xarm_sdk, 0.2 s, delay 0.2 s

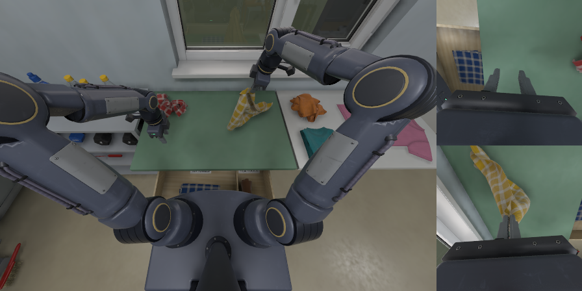R 579 -156 1043, 24 14 -96, -96 16 -22, 2. L 412 249 911, 0 0 -100, 100 0 0, 40. Base. Head 0 60. Camera 39 0 1481, 50 0 -87, 0 -100 0
right.set_servo_cartesian([578.6, -155.5, 1042.5, -167.1, 9.7, -97.0])
right.set_gripper_position(19)
left.set_servo_cartesian([411.8, 249.2, 911.1, 179.8, 0.2, 90.1])
left.set_gripper_position(307)
base.move(0.0, 0.0, 0.0)
head.move(0.0, 60.2)

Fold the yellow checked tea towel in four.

right.set_servo_cartesian([551.3, -125.3, 1112.6, -164.1, 12.1, -91.3])
right.set_gripper_position(0)
left.set_servo_cartesian([411.8, 249.4, 911.1, 179.8, 0.2, 90.1])
base.move(-0.2, 0.0, 0.0)
